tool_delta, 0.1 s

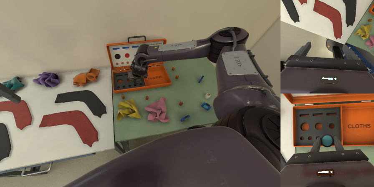R -26 537 506, -12 87 48, 97 0 24, 43. L -414 262 141, 0 100 0, 89 0 45, 110. Base. Head -26 54. Camera 639, 0 81 58, 100 0 0

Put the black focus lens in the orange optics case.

R507453512501500498497 L500500500500500500500 B500500500
